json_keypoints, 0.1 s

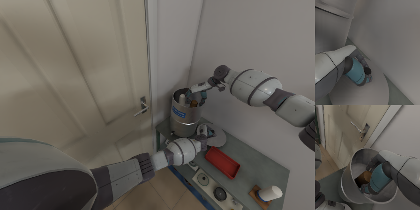R 773 47 326, 0 -2 -100, -5 100 -2, 56, tips 22 19 153, 30 96 155, 6 95 155. L 809 -151 42, 52 -67 -54, -79 -61 0, 11, tips 21 -36 153, 23 -80 154, 9 -56 78. Base. Camera 102 33 856, 68 30 -67, 41 -91 0
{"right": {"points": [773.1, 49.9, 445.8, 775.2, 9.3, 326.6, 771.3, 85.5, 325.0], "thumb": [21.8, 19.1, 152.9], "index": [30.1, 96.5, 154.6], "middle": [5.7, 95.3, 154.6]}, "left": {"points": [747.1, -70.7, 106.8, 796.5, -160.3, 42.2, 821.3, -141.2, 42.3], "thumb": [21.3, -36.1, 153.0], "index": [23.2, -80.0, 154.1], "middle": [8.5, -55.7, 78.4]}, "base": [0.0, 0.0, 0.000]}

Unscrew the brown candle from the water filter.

{"right": {"points": [771.9, 50.1, 446.5, 761.6, 13.0, 326.7, 783.1, 85.7, 326.4], "thumb": [22.0, 19.1, 153.0], "index": [29.7, 95.8, 154.7], "middle": [5.7, 95.7, 154.6]}, "left": {"points": [747.6, -70.3, 105.7, 801.7, -156.3, 41.0, 817.5, -144.1, 41.1], "thumb": [22.8, -65.1, 143.0], "index": [28.1, -52.0, 143.9], "middle": [8.5, -55.8, 78.4]}, "base": [0.1, 0.2, 0.000]}
